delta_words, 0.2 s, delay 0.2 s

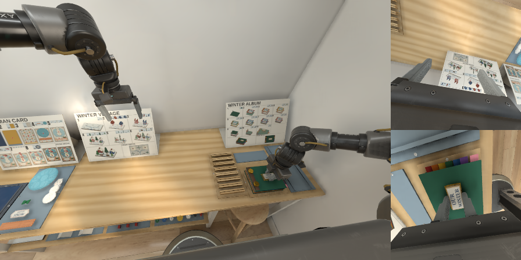R 390 656 303, 0 100 0, 12 0 -99, 29. L -282 336 400, 0 100 0, -99 0 -13, 110. Base. Camera 715, 0 72 70, 100 0 0

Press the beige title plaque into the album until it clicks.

R down 9 away 1 tipaway 0 close 29 L right 0 tipaway 0 B500500500
